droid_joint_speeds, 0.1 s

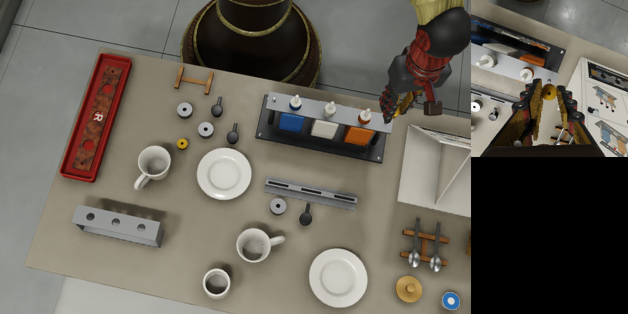R joints -59 30 23 74 0 52 -166, 383 578 199, 0 0 -100, -70 71 0, 22. Torso joints 255. Camera 965 582 1221, -29 -19 -94, -57 82 0

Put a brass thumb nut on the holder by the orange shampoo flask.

[0.00, 0.02, 0.01, 0.00, 0.00, -0.03, 0.00, 0.88, 0.000]
